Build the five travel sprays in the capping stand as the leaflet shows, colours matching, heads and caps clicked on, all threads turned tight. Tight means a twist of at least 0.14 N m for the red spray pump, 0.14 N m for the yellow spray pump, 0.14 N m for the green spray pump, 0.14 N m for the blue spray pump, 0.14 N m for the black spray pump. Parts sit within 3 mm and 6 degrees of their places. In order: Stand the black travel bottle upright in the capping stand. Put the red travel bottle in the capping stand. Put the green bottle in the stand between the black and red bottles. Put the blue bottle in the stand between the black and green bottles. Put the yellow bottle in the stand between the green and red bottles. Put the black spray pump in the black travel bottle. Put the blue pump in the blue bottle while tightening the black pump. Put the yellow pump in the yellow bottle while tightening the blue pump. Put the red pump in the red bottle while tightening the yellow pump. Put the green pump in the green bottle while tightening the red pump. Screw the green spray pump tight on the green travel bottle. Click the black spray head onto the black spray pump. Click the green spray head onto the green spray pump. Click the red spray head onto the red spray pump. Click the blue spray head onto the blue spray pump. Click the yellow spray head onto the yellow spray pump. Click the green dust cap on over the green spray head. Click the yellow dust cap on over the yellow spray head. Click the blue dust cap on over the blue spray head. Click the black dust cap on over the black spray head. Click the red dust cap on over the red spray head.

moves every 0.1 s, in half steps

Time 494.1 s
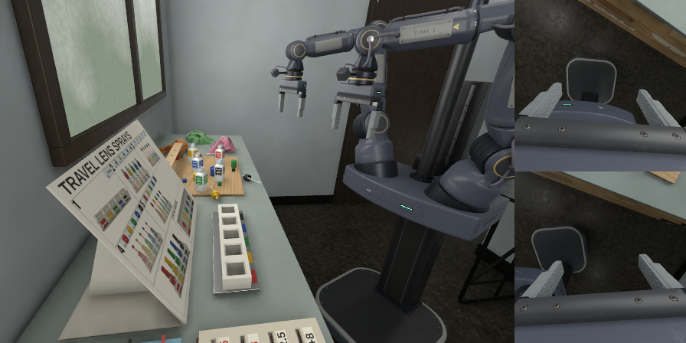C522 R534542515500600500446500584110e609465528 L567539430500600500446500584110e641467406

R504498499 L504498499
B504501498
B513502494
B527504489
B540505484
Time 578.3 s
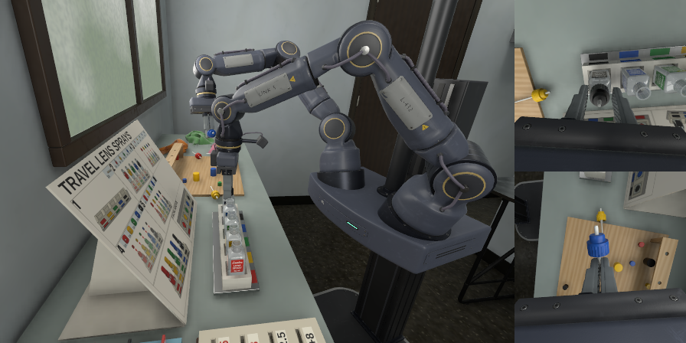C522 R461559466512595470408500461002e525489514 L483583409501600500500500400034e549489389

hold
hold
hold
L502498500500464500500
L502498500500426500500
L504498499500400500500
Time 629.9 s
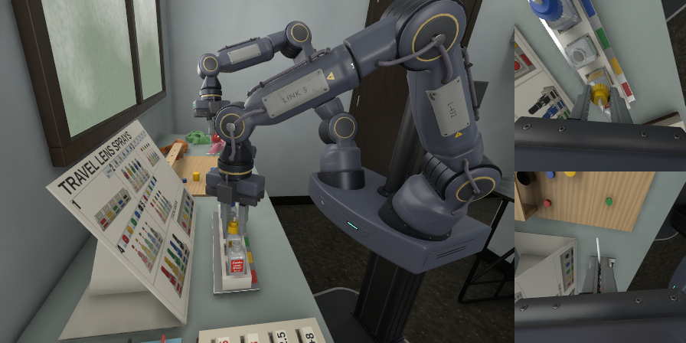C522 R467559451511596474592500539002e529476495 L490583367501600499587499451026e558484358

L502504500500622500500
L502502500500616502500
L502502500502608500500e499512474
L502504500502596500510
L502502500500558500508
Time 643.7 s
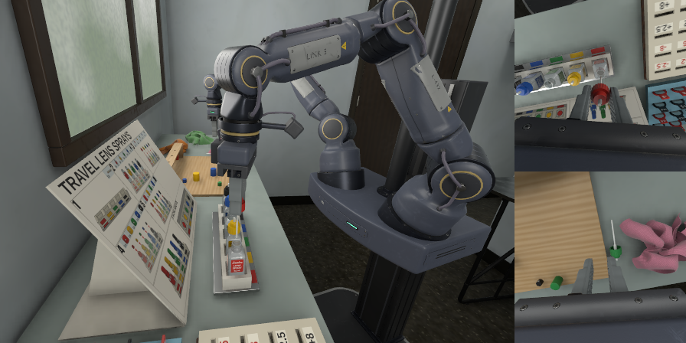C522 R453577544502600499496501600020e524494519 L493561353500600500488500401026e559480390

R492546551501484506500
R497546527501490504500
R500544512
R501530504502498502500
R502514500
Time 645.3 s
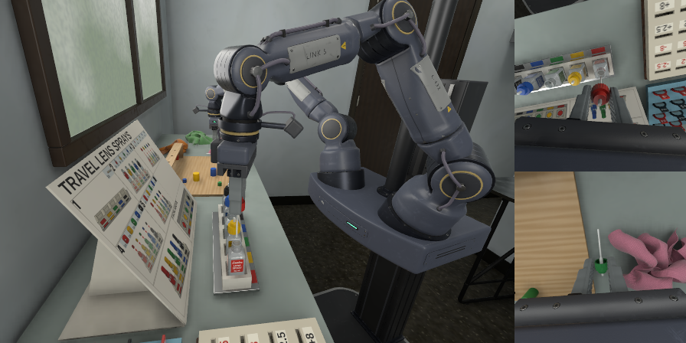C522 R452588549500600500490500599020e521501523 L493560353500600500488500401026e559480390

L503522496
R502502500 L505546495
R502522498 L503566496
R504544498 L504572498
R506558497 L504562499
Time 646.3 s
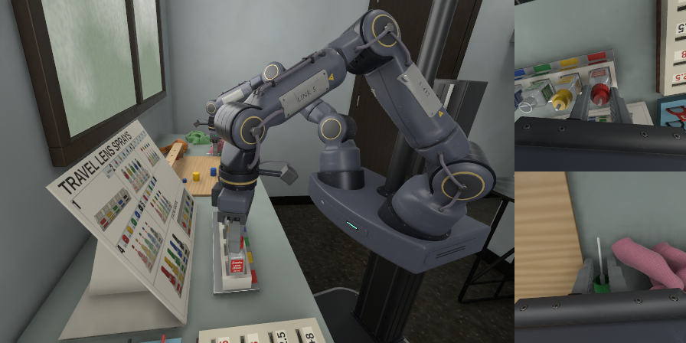C522 R453603549499600500490500599020e518507525 L493581353500600500488500401026e552486389

hold
R502496500500500500480
hold
hold
R502498498
hold
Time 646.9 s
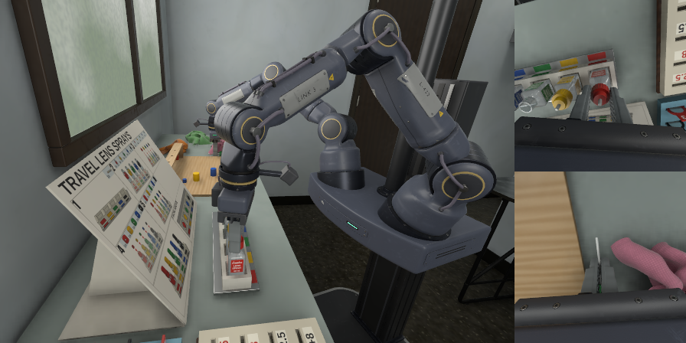C522 R453603549500600500490500599003e518507525 L493581353500600500488500401026e552486389

hold
hold
hold
R502470500 L504502498500538500500
R501442496e514478498 L504504499500576500500
R504418483500506500500 L504504498500602500500
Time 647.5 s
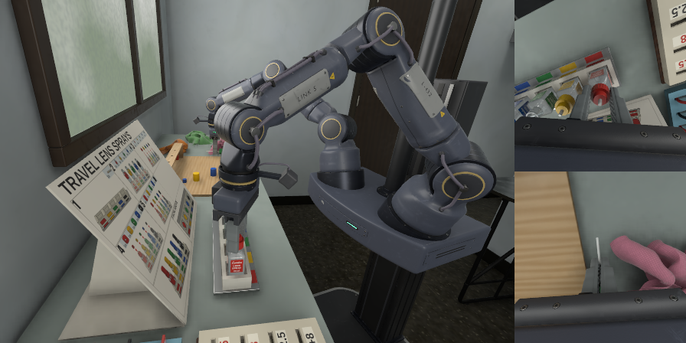C522 R452598549499600500489500599002e520504525 L493581353500600500463500407026e553485387

R510418465499514496500 L504504499500614500500
R515428426499528492500 L504504498500620500500
R520444391498540488500 L504504499500622502500
R522456374498546486500 L504504499500620502500
R522460372498548486500 L502504500500620500500
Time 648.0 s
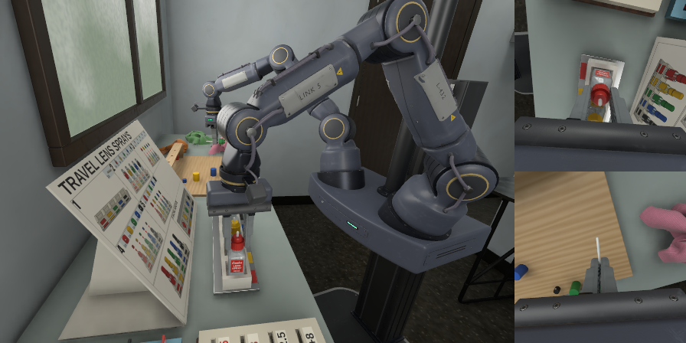C522 R456581528506600499517500599002e523491515 L493581353500600500401500485026e556482376

R524460370496548486500 L502504500502620500500
R524460370495548489500 L502504500502618500500
R524458368495548489500 L504504499502620502500
R522458368493548489500e509478473 L504504499502622502500e508502465
R521458366491550489500 L504504499502622502500
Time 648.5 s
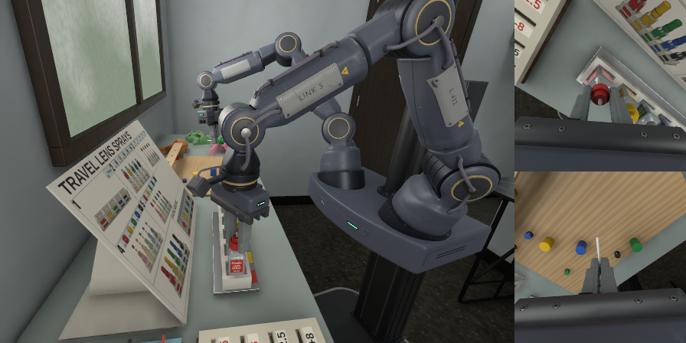C522 R461571494514598490557500582002e525483505 L493581352500600500439500580026e559481366

R522460370491550491500 L502504500500620500500
R521460366491548491500 L504504499500622500500
R518460373489546493500 L504504499502618500500
R516464385489542493500 L504504499502620500500
R516468401491536495500 L504504499502620500500
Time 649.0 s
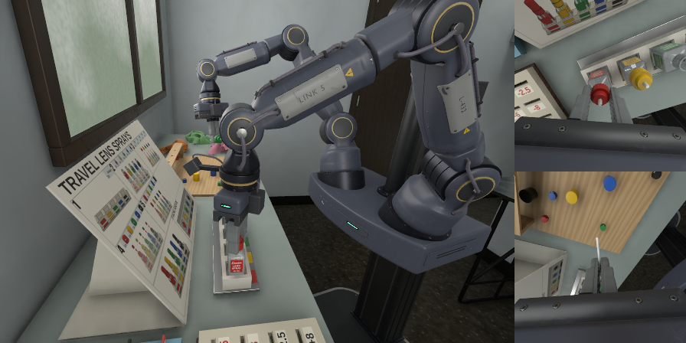C522 R466561462515596476585500552002e528478498 L493581352500600500540500592026e561482357

R511476428494528497500 L504504499502620500500
R508482451494520499500 L504504499500622500500
R505492475 L504504499500622500500
L504504499500622498500
R502498500500500500500 L504504499500618498500
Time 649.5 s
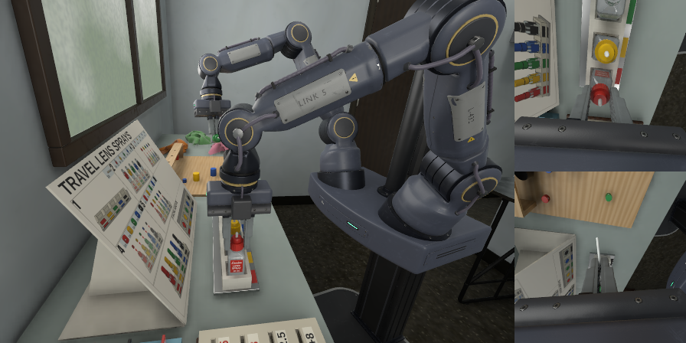C522 R468558450512595470592501539002e529476495 L493581352499600500600501509026e562485348

L504504499500618500500
R502498500 L504504499500612500500
L504504499500598498510
L504502498500560498508
L504502498500526500500
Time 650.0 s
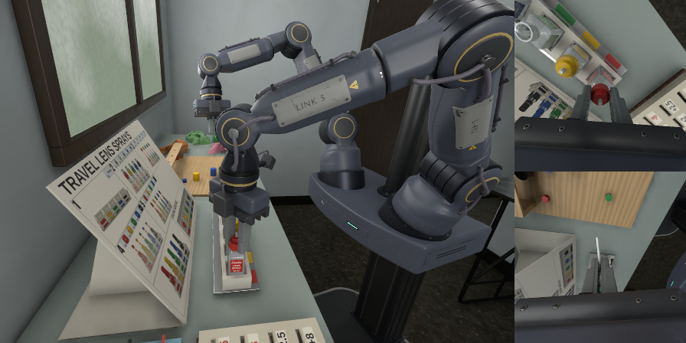C522 R467558450512595470592500539002e529476495 L493582352500600500572500431031e563489341

hold
L502498502500500500500
L502498500
hold
hold
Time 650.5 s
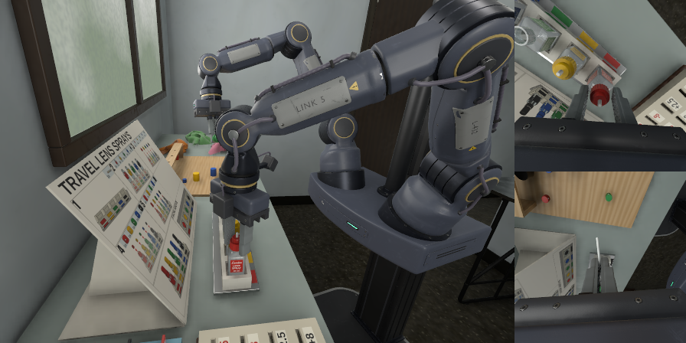C522 R467558450512595470592500539002e529476495 L493582352500600500571500429034e563489341

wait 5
R502500502
hold
hold
hold
L502500502500464500500
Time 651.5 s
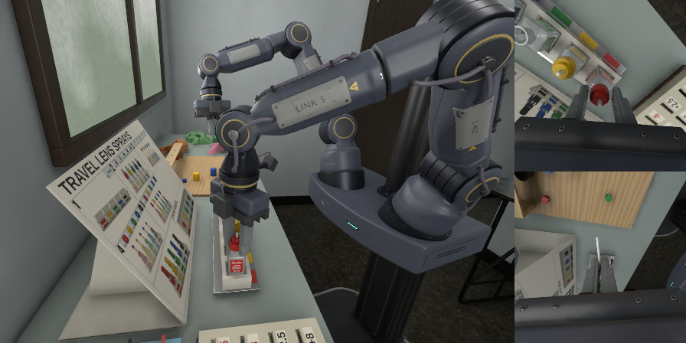C522 R467558450512595470592500539002e529476496 L493582352500600500572500431034e563489341

L504498501500426500500
L504498499500402500500
L504498499500392500500
L502500500500388500500
L500498500500388500500
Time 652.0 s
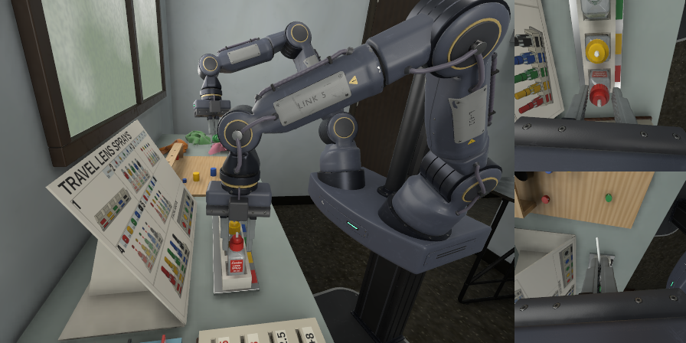C522 R467558450512595470592500539002e529476496 L493582352500600500599500514034e562486347

L502498500500386500500e491488537
L502498500500386500500
L502498500500386500500
L502498500500384500500
L502498500500388500500
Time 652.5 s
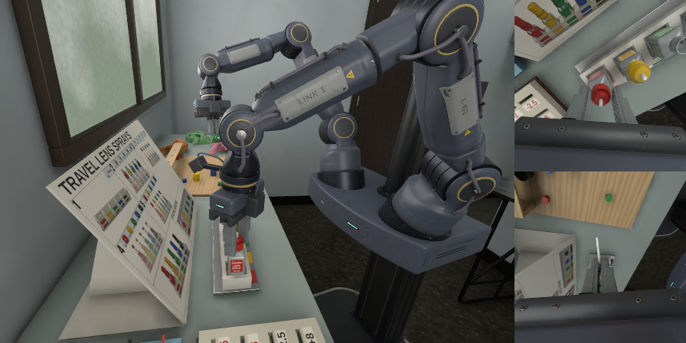C522 R467558450512595470592500539002e529476496 L493582352500600500539500592034e561483356

L502500502500386500500
L502500500502388500500
L502498500502388500500
L502498500500388500500
L504498499500388498500
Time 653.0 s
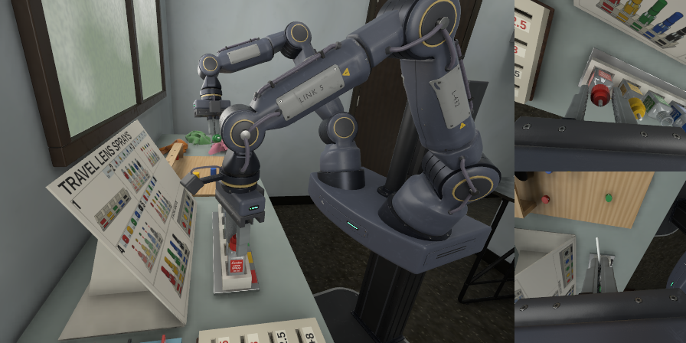C522 R467558450512595470592500539002e529476496 L493582352500600500442500581034e559481364

L504498499500386498500
L502498500500388500500
L502498500500386500500
L504500499500386500500
L502500500500386500500
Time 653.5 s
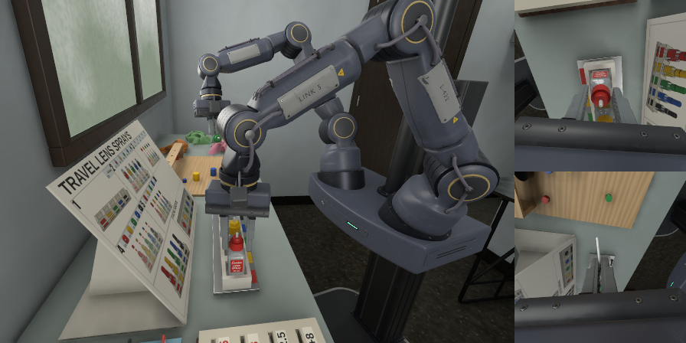C522 R467558451512595470592500539002e529476496 L493582352500600500400500493034e556482374

L502498500500388500500e486510546
L502498500500388500500
L502498500500390500500
L504500499500396500500
L502500498500410500482
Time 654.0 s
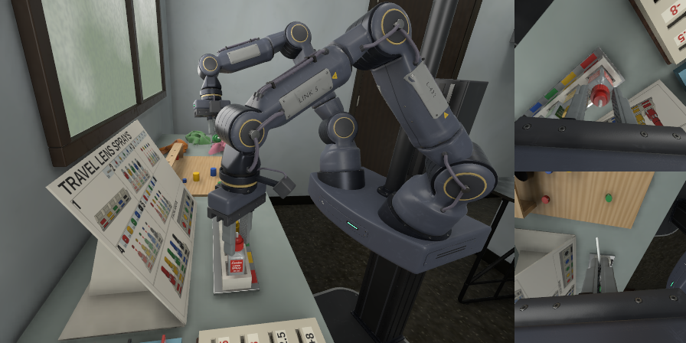C522 R467558451512595470592500539002e529476496 L493582352500600501449501414034e553484384

L502498500500444500500
hold
L504498499500496500500
L504500499500500500500
hold
hold
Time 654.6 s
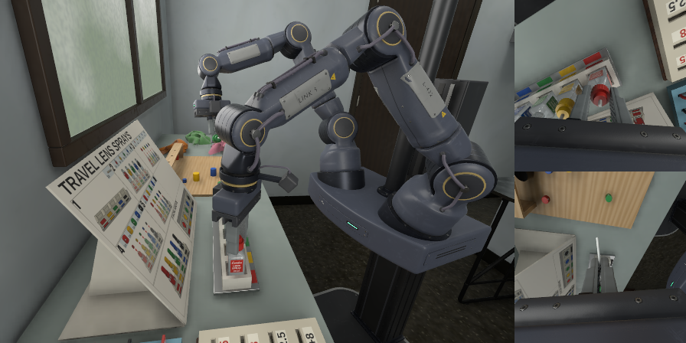C522 R467558451512595470592500539002e529476496 L493582352500600500464500407026e553485387

hold
L502500500500538500500
L502500500500578500500
L504500499500604500500
L504500499500612500500
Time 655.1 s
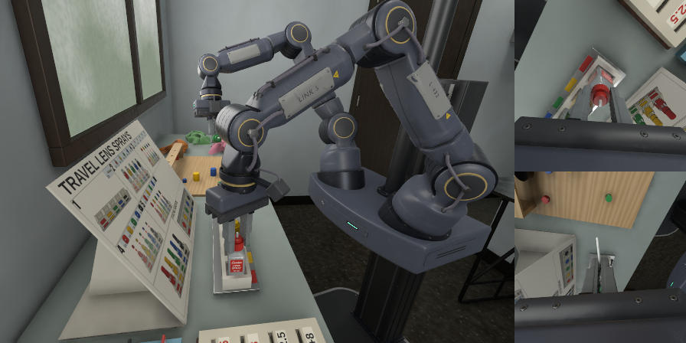C522 R467558451512595470592500539002e529476495 L493582352500600500420500440026e554483382

L504500499500616500500
L502500500502620500500
L502500498502618500500
L504500499502620500500
L504500499500620500500
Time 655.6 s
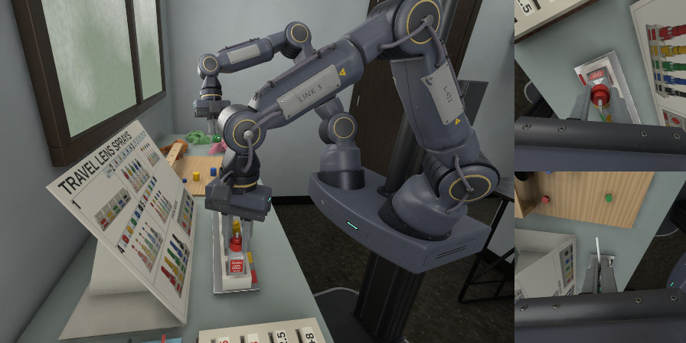C522 R467558451512595470592500539002e529476496 L493582352500600500409500541026e557482371

L504500499500620500500
L504502499500620500500
L504502499500618500500
L504502499500618500500
L504502499500618500500e502508469
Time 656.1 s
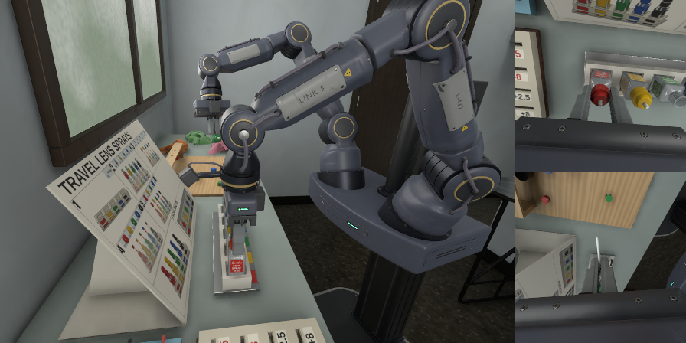C522 R467558451512595470592500539002e529476496 L493582352499600500493500600026e560482361

L504502499500620500500
L504502499500620498500
L504502499500618498500
L504502499500618500500
L504502499500618500500
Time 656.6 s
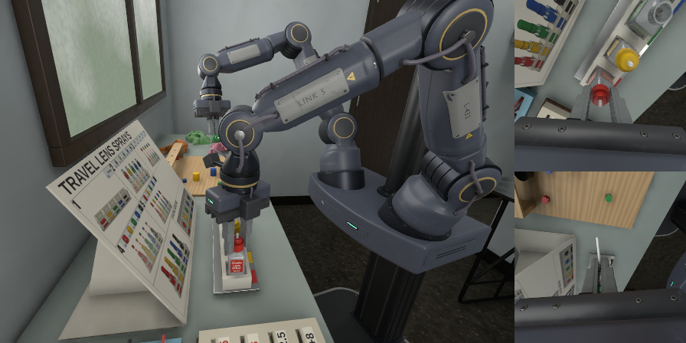C522 R467558451512595470592500539002e529477496 L493582352499600500585501553026e561484352

L504502499500618500500
L504502499500618498500
L504502498500618498500
L504502498500620500500
L504502499500620500500
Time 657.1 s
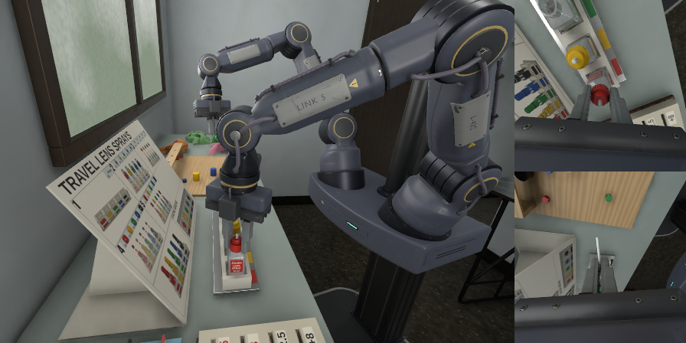C522 R467558451512595470592500539002e529477496 L493582352499600500588501452026e563487344

L504502499500622500500
L502502500500618500500
L502502500500610500500
L502502500500596500510
L504502499500560500508
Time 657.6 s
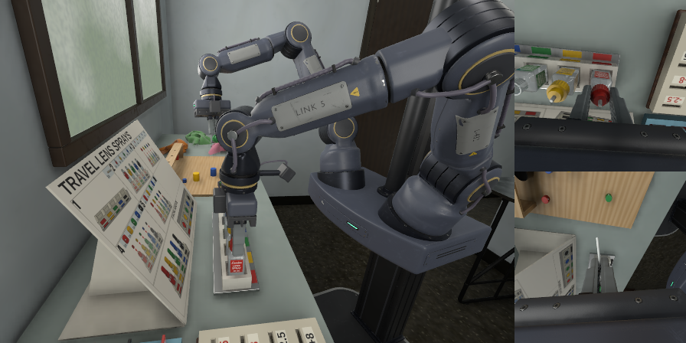C522 R467558450512595470592500539002e529477496 L493582352500600500512500401026e563491337

hold
hold
L502502500
hold
hold
L502498500
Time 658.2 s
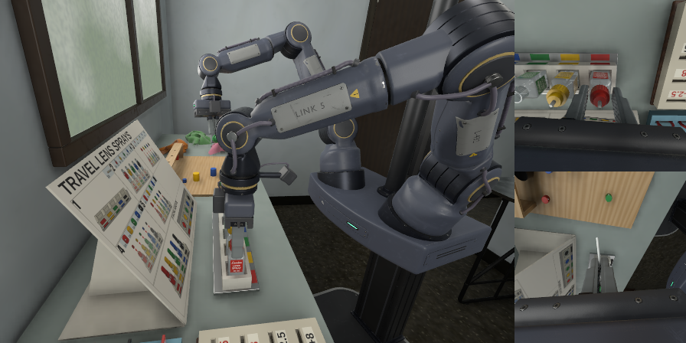C522 R467558450512595470592500539002e529477496 L493583352500600500509500400034e563492336

L502498500500500500500
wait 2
L502500500500466500500
L502498500500432500500
L502498500500412500500
L502498500500402500500
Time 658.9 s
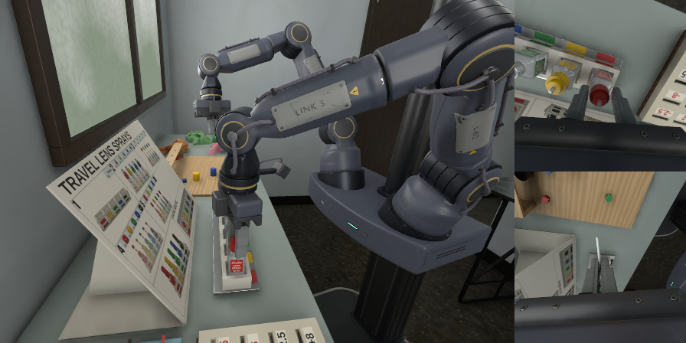C522 R467558450512595470592500539002e529477496 L493583352500600500546500411034e563490339

L502498500500396500500
L502496500500396500500
L504496499500396500500
L504498499500394500500
L502498502500394500500
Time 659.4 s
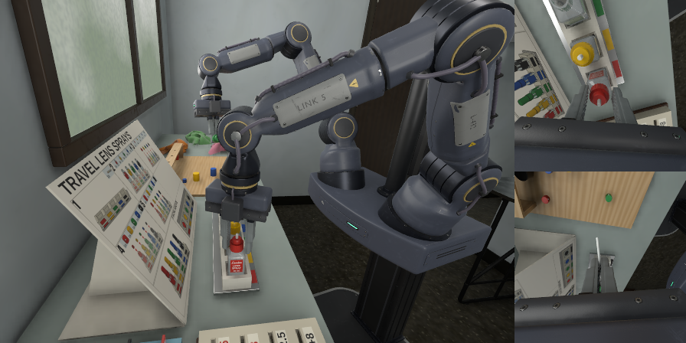C522 R467558450512595470592500539002e529477496 L493582352500600500599500484034e562487345

L502498502500396500500e490488534
L502498500500404500500
L502498500500418500482
L502498500500450500500
hold
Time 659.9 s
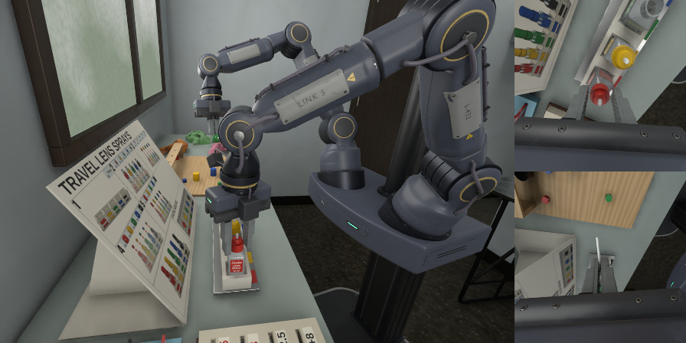C522 R467558451512595470592500539002e529476495 L493582352500600500583500556034e561484352

hold
hold
L502500500
L502500500500506500500
L502500500500536500500
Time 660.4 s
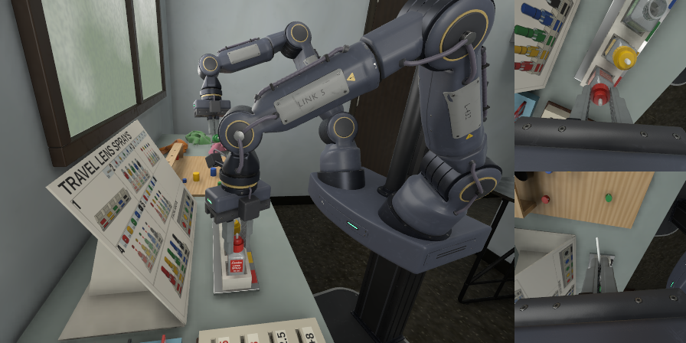C522 R467558450512595470592500539002e529476495 L493582352500600500583500556026e561484352

L502500500500572500500
L502500500500598500500
L504502499500608500500
L504502499500612500500
L504502499500614500500
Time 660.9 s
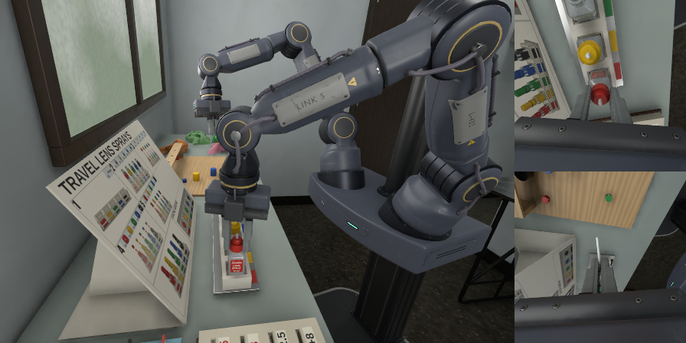C522 R467558450512595470592500539002e529476496 L493582352500600500597500477026e562487345

L504502499500614500500
L504502499502612500500
L504502499502604500500
L504502499500594500500
L504502499500564500500
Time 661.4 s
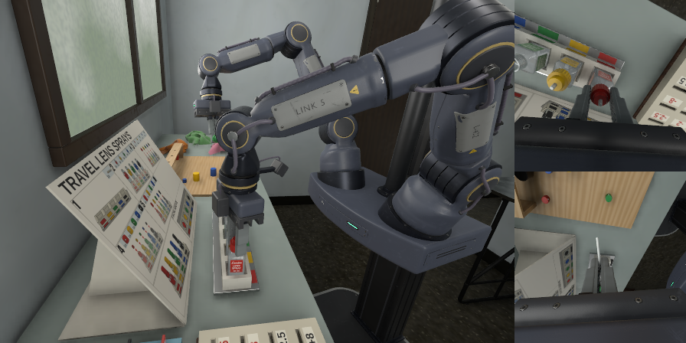C522 R467558450512595470592500539002e529476496 L493582352500600501539501408027e563491338

L504502499500530500500
hold
hold
L502502500500502500514
hold
hold
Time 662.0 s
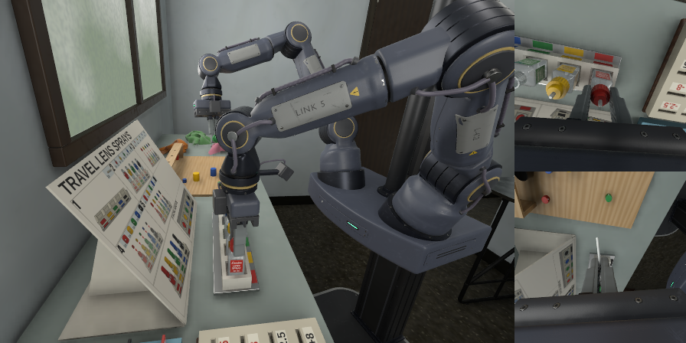C522 R468558450512595470592500539002e529476495 L493583352500600501527501404026e563491337

hold
hold
hold
L502494500
L502470500
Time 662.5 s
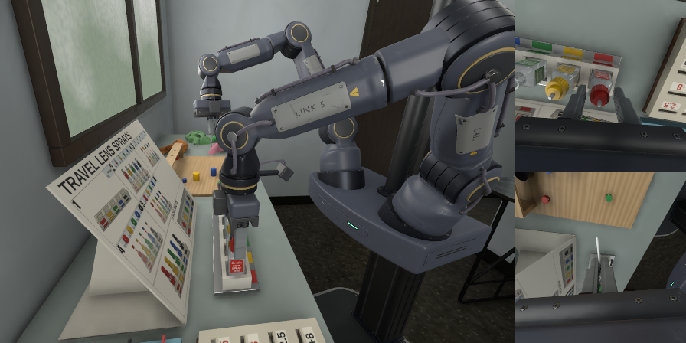C522 R467558450512595470592500539002e529476496 L493582352500600501526501404040e563491337

L502442502500496500500
L503422508504474501500
L502424514510448503503
L501440520516426502500
L501458524520412499500
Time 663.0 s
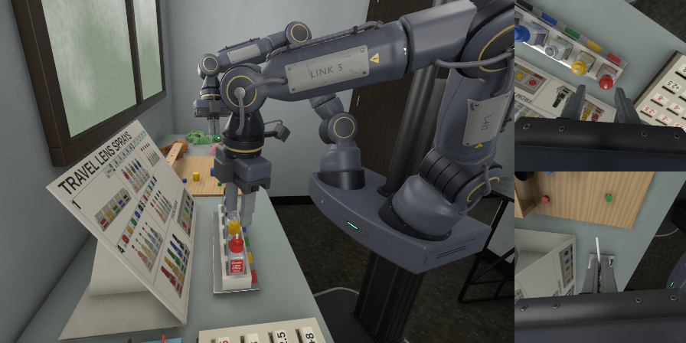C522 R468558450512595470592500539002e529476496 L493566356497600508562508422043e569485340

L501472524524408497500
L501474524526406495500
L503476524527406491500
L501474526527404489500
L501476526528404484500
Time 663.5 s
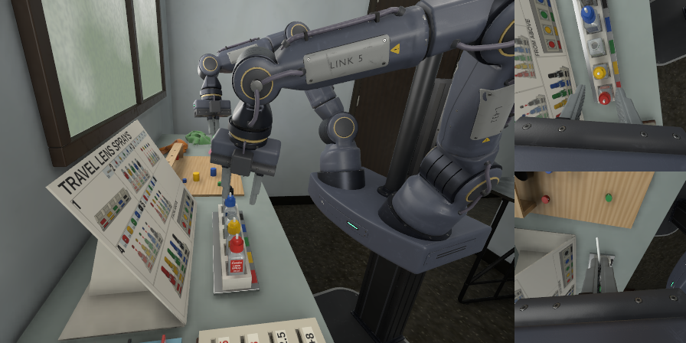C522 R467558450512595470592500539002e529476495 L493559362489596525599512498043e574481342

R503498496 L501474526532406480500
R512498470494500497500 L503474526533408476500
R522498439487500496500 L501474524535406473500
R534498405481500492500 L501474524535410471500
R543496380475500491500e481510490 L503474524536412469500
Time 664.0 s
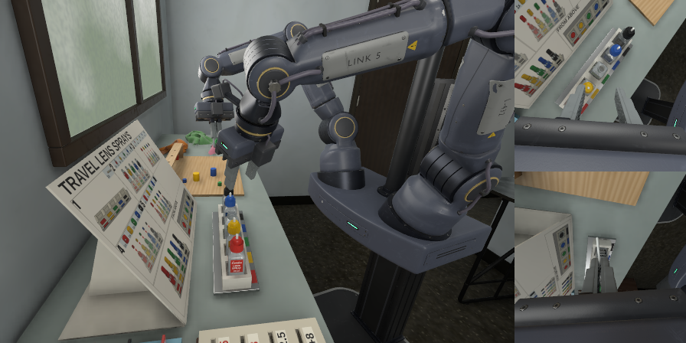C522 R472558436516591461592500539002e528477494 L492553368482589542568480571043e578477344

R548496367472500489500 L503472524538418465500
R549496363470500488500 L501472524540422463500
R547494363470500488500 L501474524538428463500
R545494365472500489500 L501474524536432463500
R541494382475500491500 L503474524534442467500
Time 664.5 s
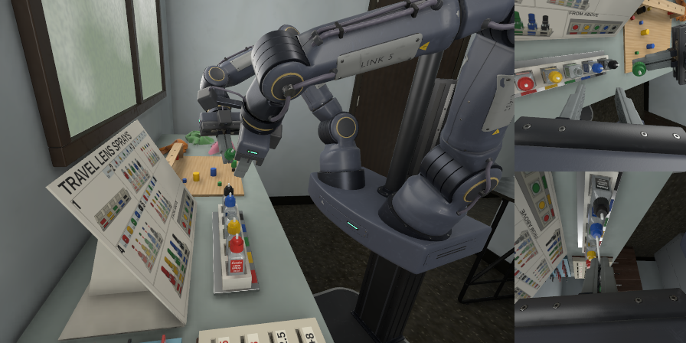C522 R484557401525576441592500539002e521480488 L492546375476579557500441581043e580475345

R537496398477500491500 L503476520532450470500
R527496426483502494500 L502482516523464477500
R518496449489502495500e478518489 L502488512516476484500
R509496475494500499500e485512496 L503494506509488493500
L502498502
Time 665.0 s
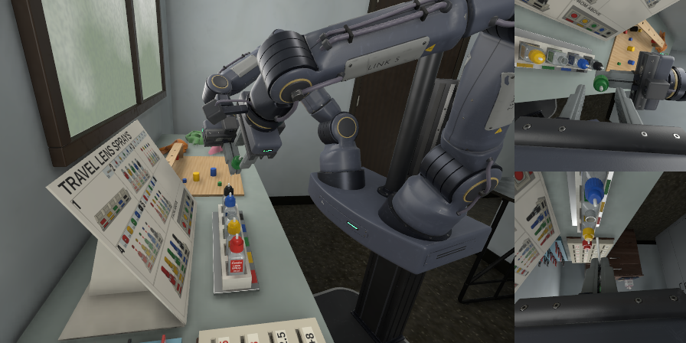C522 R489557386528568433592500539002e515484484 L492543378473573563471431567043e582474346

R502498500498500500500 L502498502500500500500
hold
hold
hold
hold
L496518519496500499500
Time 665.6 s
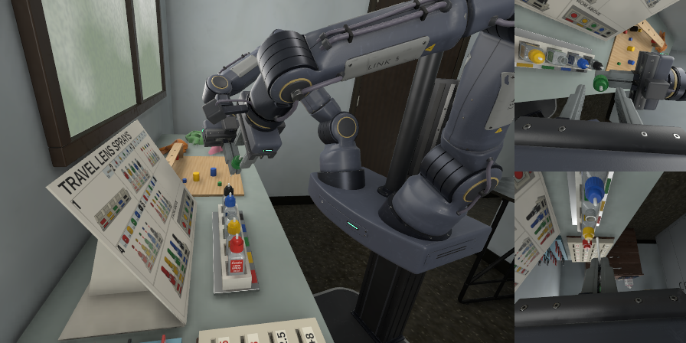C522 R489557386528568432592500539002e515485484 L492543378473573563471432567043e582474346

L490534535492500497500
L489540540
L491530527
L496518517
hold
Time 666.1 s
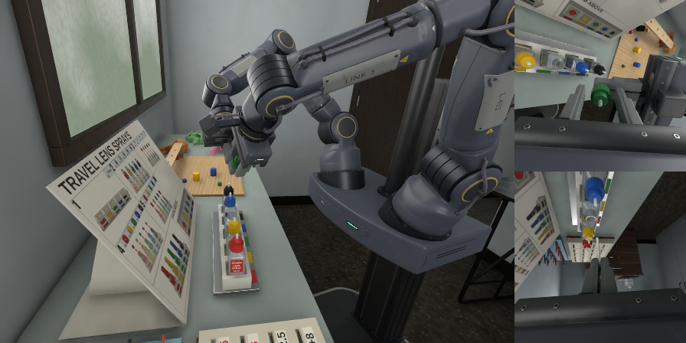C522 R489557386528568432592500539002e515484484 L490551385475575560470434569043e577476348

hold
L504498499500500500473
hold
L502498500
hold
hold
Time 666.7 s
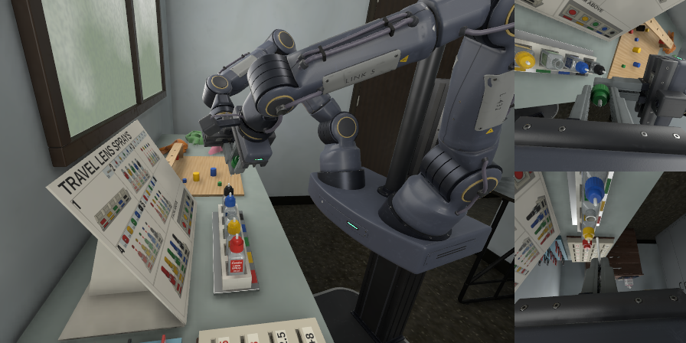C522 R489557386528568432592500539002e515485484 L490551385475575560470434569026e577476348

hold
hold
hold
R502498500500500500514
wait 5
R498490512
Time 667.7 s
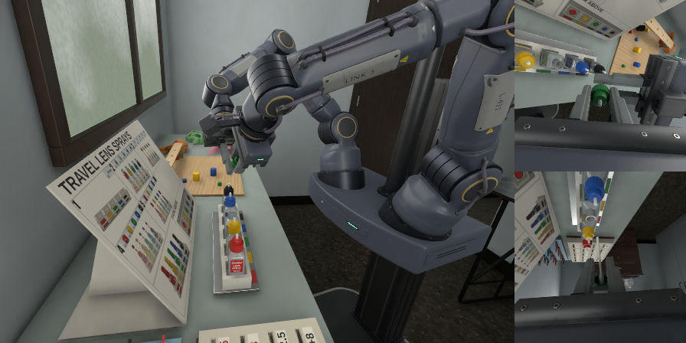C522 R489557386528568432592500539016e515485484 L490551385475576560470434569026e577476348

R490472532
R478460561506500503500
R463462593517500508500
R452478617528500511500 L502498500499492494500
R446496630534500514500 L500500500498480482500
